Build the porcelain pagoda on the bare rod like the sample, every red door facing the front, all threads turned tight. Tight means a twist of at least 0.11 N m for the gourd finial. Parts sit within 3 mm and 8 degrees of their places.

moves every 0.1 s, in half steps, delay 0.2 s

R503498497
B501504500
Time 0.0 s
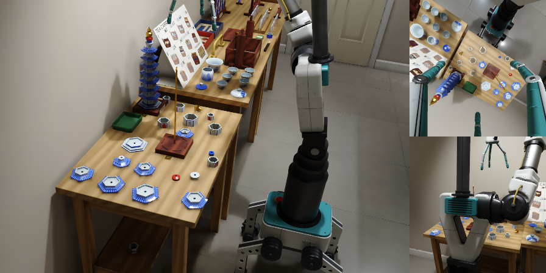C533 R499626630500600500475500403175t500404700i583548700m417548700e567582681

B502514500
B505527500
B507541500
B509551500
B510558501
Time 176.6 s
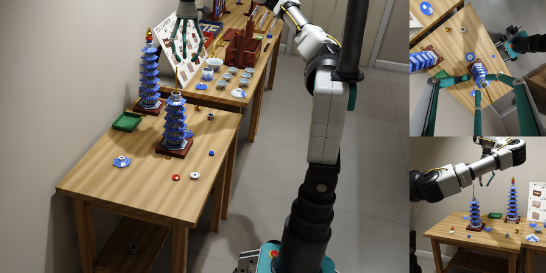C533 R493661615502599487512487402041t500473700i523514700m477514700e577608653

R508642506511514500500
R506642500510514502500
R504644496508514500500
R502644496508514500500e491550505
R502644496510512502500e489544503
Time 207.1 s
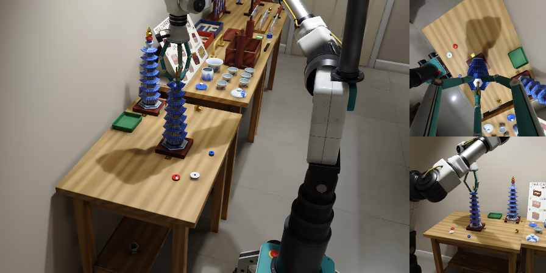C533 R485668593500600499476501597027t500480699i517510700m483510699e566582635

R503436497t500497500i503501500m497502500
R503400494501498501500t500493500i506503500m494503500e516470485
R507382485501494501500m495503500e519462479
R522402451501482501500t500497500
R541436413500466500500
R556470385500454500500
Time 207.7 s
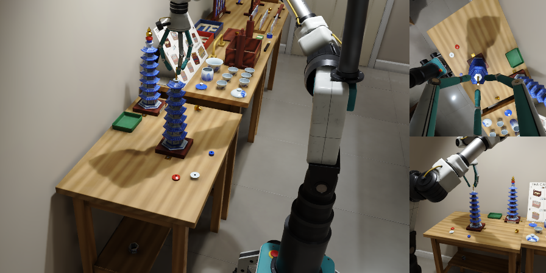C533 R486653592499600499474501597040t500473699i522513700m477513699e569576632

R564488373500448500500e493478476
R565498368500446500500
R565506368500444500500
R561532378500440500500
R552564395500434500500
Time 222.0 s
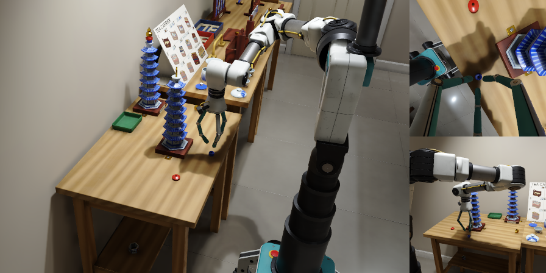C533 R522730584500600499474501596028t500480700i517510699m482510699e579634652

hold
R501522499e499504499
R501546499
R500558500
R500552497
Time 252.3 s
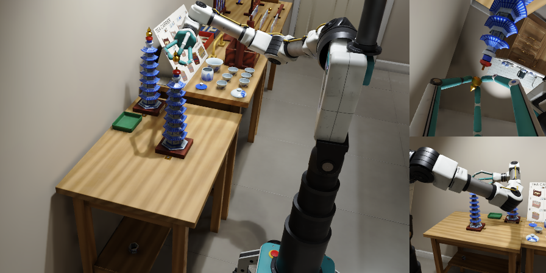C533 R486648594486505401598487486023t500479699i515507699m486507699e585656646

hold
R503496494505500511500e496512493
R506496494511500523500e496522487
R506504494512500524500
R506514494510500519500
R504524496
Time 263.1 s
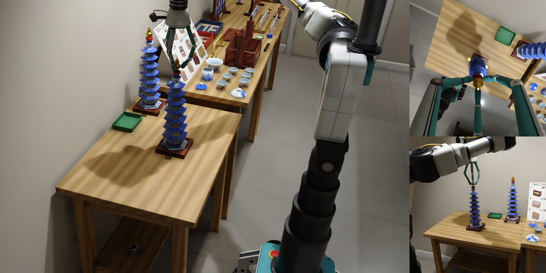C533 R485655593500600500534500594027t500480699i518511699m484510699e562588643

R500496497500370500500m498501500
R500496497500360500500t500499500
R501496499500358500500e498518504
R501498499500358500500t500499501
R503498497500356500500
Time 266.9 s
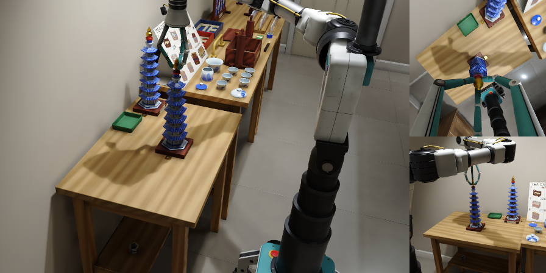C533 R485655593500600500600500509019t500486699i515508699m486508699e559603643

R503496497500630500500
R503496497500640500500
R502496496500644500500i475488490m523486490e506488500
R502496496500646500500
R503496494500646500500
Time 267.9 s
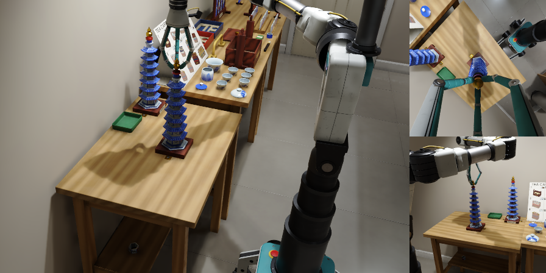C533 R485655593500600500483500401019t500485699i515508699m486508699e560598644

R500496494500644500500i474489490m523487490
R500496494500644500500
R500498494501644501500e507486502
R499498496501646501500
R499496496500646500500
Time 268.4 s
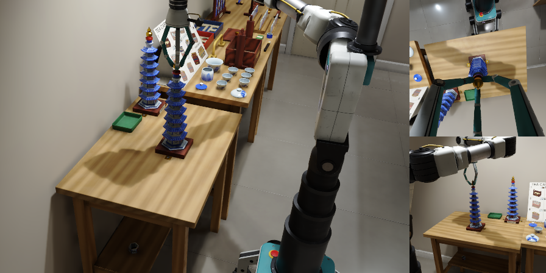C533 R485655593500600500404500472019t500485699i515508699m486507699e560596643

R499496496500644500500e507486502
R499498496500644500500
R499498496501644501500
R499498496501646501500i476489490m525488489e506486500
R499498499500646500500
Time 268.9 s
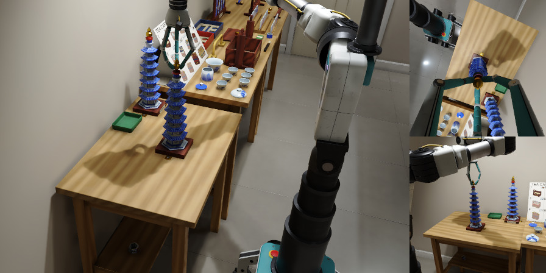C533 R485655593501600500425500567019t500485699i514508699m485507699e561592643

R499498499500646500500
R499496499500644500500e510484502
R500498497501644501500
R500496497501620501500
R500498497501578501500
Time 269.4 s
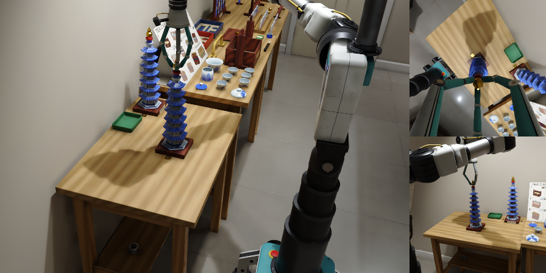C533 R485655593501600500507500600019t500485699i514508699m485508699e562589642

Rt500515495i479490492m522490491
R501496499
Ri478489491m523489490
Rm523488490
Rt500512496i483492494m518491493
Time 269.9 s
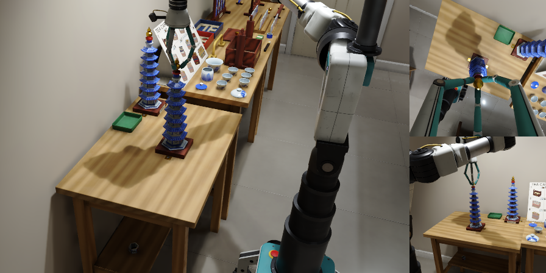C533 R485655593500600500540500592019t500485699i514508699m485508699e562588642

Rt500504499i494497498m506497498
Rt500499500i500501500m500501500
Rt500499500i501501500m499501500
Rt500499500i501501500m499501500
Rt500498500i502501500m499501500
Ri502501500m498501500
hold
R502498496500492500500t500498500
R502498496500456500500t500498500
R502498496500412500500t500498500i501500500e501510504
R501498499500378500500
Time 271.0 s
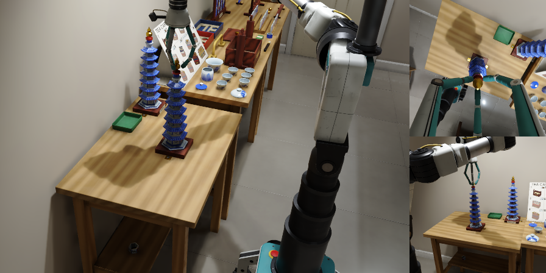C533 R485655593500600500534500594029t500480699i518511699m481511699e562588643

R501498499500364500500
R501498499500358500500
R500498497500356500500e498520504
R503498497500356500500
R503498497500356500500e501514504
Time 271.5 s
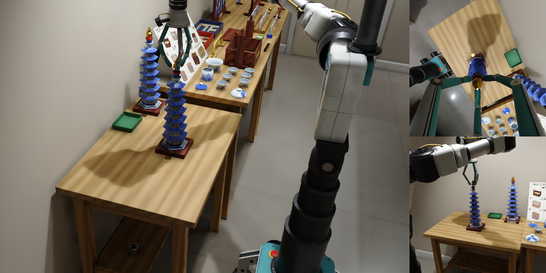C533 R485655593500600500455500589030t500479699i519511699m481511699e561592643

R503498497500356500500
R501498499500356500500
R500498497500356500500e496518501
R501498499500356500500
R502498496500354500500e499510501
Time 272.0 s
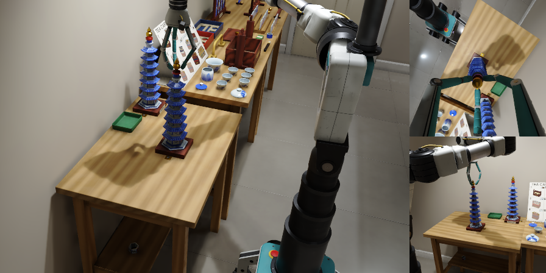C533 R485655593500600500400500509030t500479699i519511699m481511699e561595643

R503496497500354500500
R503496497501354501500
R503498497501356501500
R503498497500356500500e500516503
R500498497500356500500
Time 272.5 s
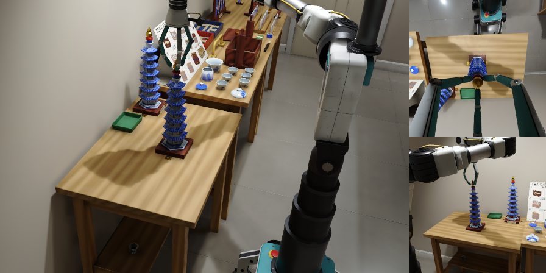C533 R485655593500600500448500414030t500479699i519511699m481511699e560598644

R502498496500356500500
R500498497501356501500e499512501
R501496499501356501500
R503496497501356501500
R503498497500356500500
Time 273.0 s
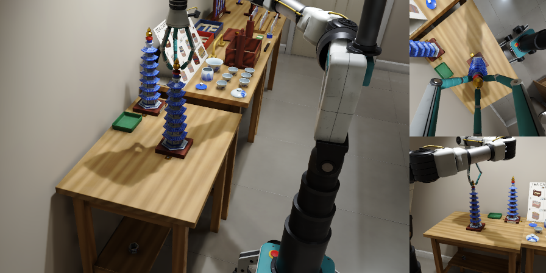C533 R485655593500600500536500407030t500479699i519511699m481511699e560600644

R503498497500354500500e500510503
R501498499500354500500
R501496499501362501500
R501496499501400501500
hold
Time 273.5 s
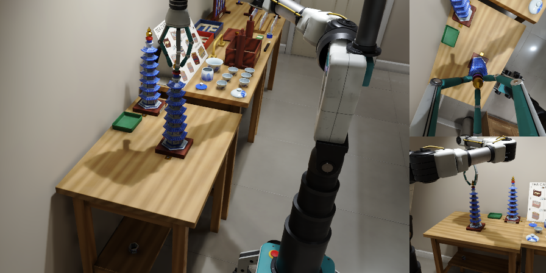C533 R485655593500600500600500491030t500479699i519511699m481511699e559602644

R502498496500478500500
Rt500502500i498499500m503499500
Rt500504500i496498500m504498500
Rt500504500i496498500m504498500
Rt500504500i496498500m501500500
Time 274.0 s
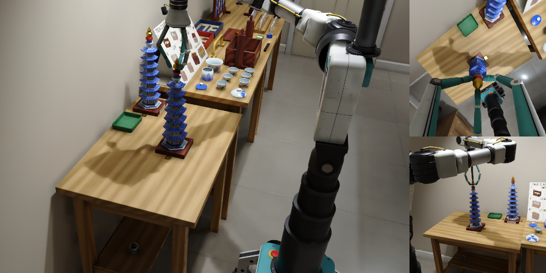C533 R485655593500600500599500515028t500480699i518510699m483510699e559603644

Rt500504500i499500500
Rt500504499i494497498m507496498
Rt500510496i486492494m516490494
Rt500512495i483490493m519489493
R503498497500508500500
R503498497500546500500t500512496i483490494m518489493
R503498497500588500500e504492502
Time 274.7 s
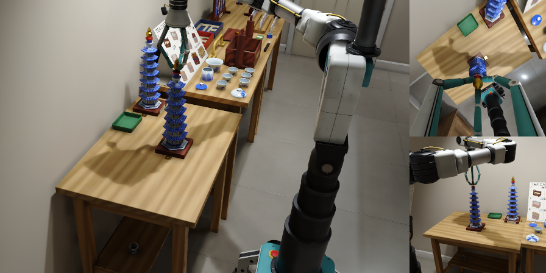C533 R485655593500600500599500514020t500484698i514508699m485509699e559603644

R501496499500622500500t500513496i482491493m518488492
R501496499500636500500i481491493
R500498497501642499500
R500498497501644499500m518487492e504484499
R502498496501644499500
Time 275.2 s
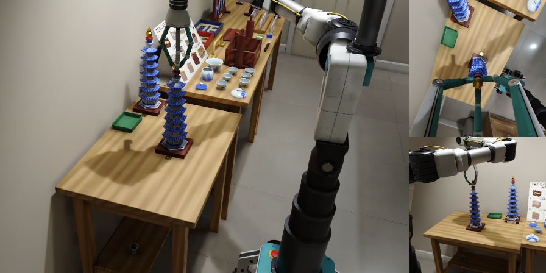C533 R485655593500600500581500441020t500484698i515508699m486509699e559602644

R502496496501644501500t500515495i478490491m520486491
R500498497501644501500t500517494i476489490m522484490
R500498497500646500500
R500498497500646500500i475489490e507484502
R500498497500646500500
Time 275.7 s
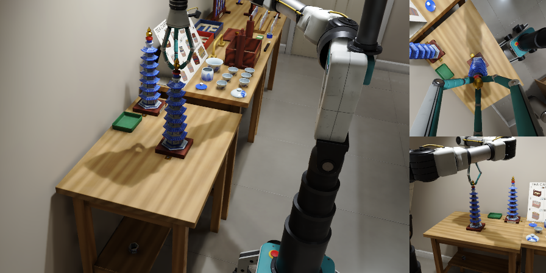C533 R485655593500600500493500400020t500485698i515508699m486509699e560599644

R500496497500644500500
R500496497500644500500
R500498497500644500500e503490500
R500498497500646500500
R500498497500646500500
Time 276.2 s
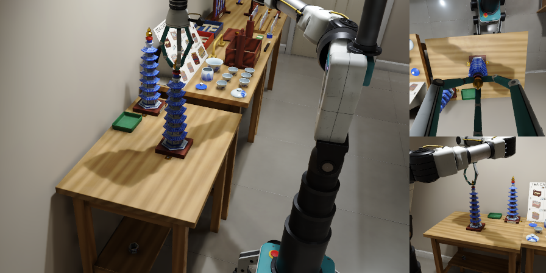C533 R485655593500600500412500453020t500484698i514507699m486509699e560596643

R499498499500646500500e507486502
R500498500500644500500
R500498500501644501500
R501498499501644501500e506484500
R501498499500646500500
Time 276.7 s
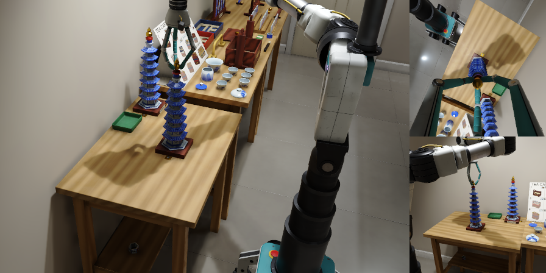C533 R485655593500600500419500559020t500484698i514507699m486508699e561593643

R501498499500646500500
R501498499500646500500e506486500
R501498499500644500500
R501498499500638500500
R501498499500600500500
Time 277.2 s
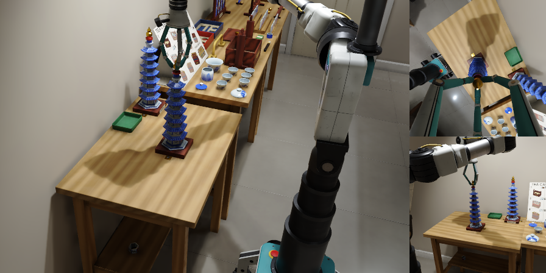C533 R485655593500600500498500600019t500484698i514508699m485508699e562590643

hold
hold
hold
hold
hold
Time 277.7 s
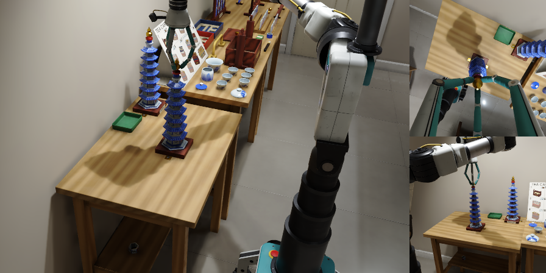C533 R485655593500600499540501592019t500484698i514508699m485508699e562589643

Rt500509497i488495496m512492496
Rt500499500i500500501m500500501
Ri501500500m499500500
Rt500499500i501501500m499501500
Rt500499500i501501499m499501499
Rt500498500i501501500
Ri501501500m499501500
Ri502501500
R502496496500478500500i502501500m499501500e503496500
R502496496500434500500t500499500i502501500
R502496496500394500500
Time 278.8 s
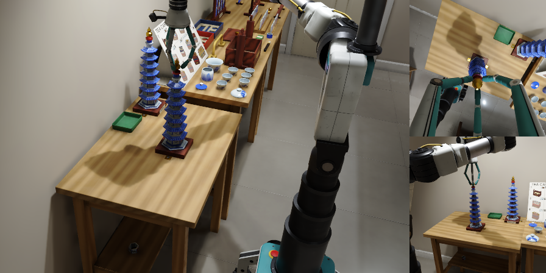C533 R485655593500600499535500594028t500480699i518510699m482510699e562589643

R503498497500368500500
R503498497500360500500e498518504
R501498499500356500500
R503498497500356500500
R502498496500356500500e497518503
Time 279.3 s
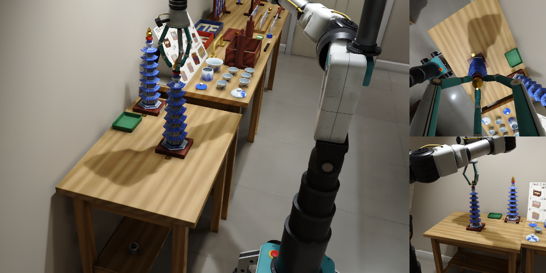C533 R485655593500600500447500585030t500479699i519511699m482511699e562591643

R502498496500356500500
R503498497500356500500
R503496497500356500500e500512503
R501498499500356500500
R500498497500356500500
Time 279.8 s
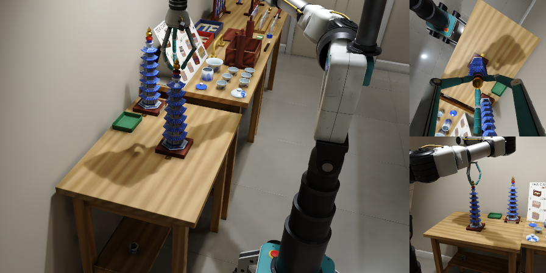C533 R485655593501600500400501510030t500479699i519511699m482511699e561595643

R502498496500356500500
R502498496500356500500e500514503
R503496497500356500500
R503496497500356500500
R503498497500354500500
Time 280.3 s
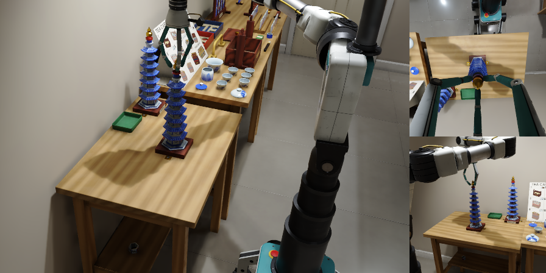C533 R485655593500600500447500415030t500479699i519511699m482511699e560597644

R501498499500354500500e504514504
R503498497500356500500
R503496497500356500500
R502496496500356500500e499514501
R502498496500356500500
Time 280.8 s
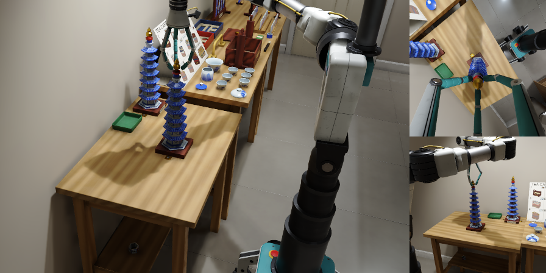C533 R485655593500600500535500406030t500479699i519511699m482511699e560600644

R502498496500356500500e501508504
R503498497500356500500
R501498499499354501500
R501498499499380501500
R501498499501422501500
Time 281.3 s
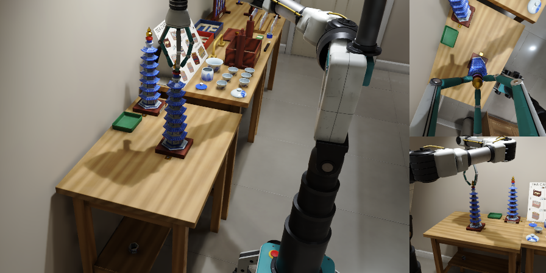C533 R485655593500600500600500490030t500479699i519511699m482511699e559602644

hold
hold
R502496496500496500500t500503500i496498500m504498500
hold
Rt500503500m504498500
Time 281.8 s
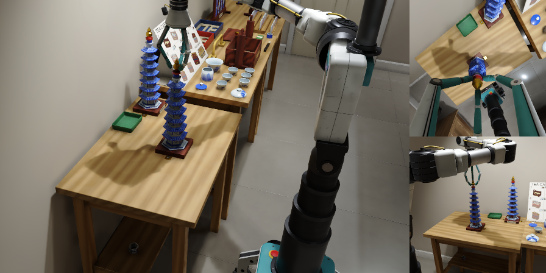C533 R485655593500600500599500515026t500481699i517509699m484510699e559603644

Rt500503500i496498500m499500500
Rt500499500i500500501m501499500
Rt500505498i493496497m509495497
Rt500510497i487492495m515491495
Rt500511497i485491494m516491494
R502498496500524500500t500512497i484491494m516490494
R503498497500568500500e507492504
R503498497500608500500t500511496i483491493m516490493
R501498499500632500500t500512496m516490493
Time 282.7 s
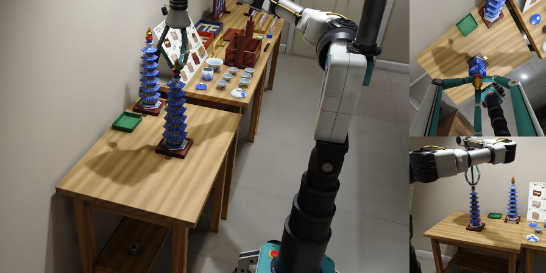C533 R485655593500600500600500508020t500483699i514508699m486509699e559603644

R501498499500640500500e504490502
R501498499500644500500
R501498499500644500500
R503498497500644500500e504490502
R501498499500644500500
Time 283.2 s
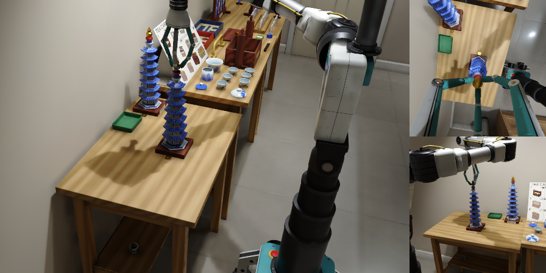C533 R485655593500600500567500426020t500483698i514508699m486509699e560601644

R503498497501646499500
R503498497501646499500
R501498499500646500500t500512496i482490493m518488493e507484502
R501498499500644500500t500514495i480488491m520486491
R503498497500644500500t500515495i478488491m521486491
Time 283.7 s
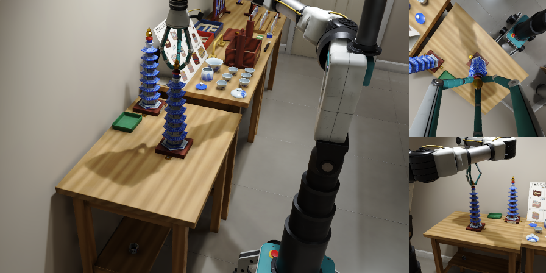C533 R485655593500600500463500407020t500483698i514508699m486509699e560599644

R503498497500644500500t500516495m522485490
R503498497500646500500i477487490e503488500
R503498497500646500500
R503498497500646500500
R503498497500644500500e506484500
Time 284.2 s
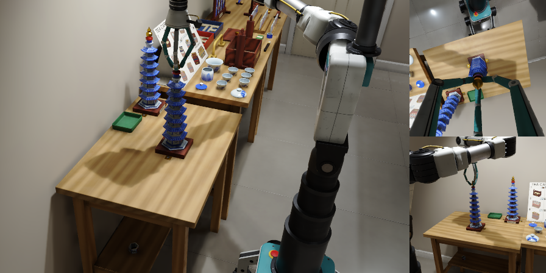C533 R485655593500600500401500483020t500484698i514508699m486509699e561595644

R503498497500644500500
R503498497500644500500
R503498497500644500500
R503498497500644500500e506486500
R503498497500646500500
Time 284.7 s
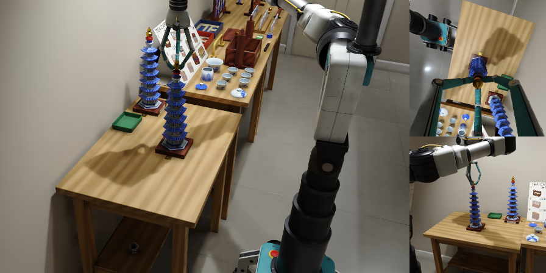C533 R485656593500600500426500568020t500484698i514508699m486509699e562593643

R503498497500646500500
R503498497500646500500e504484499
R503498497500620500500
R503498497500576500500
hold
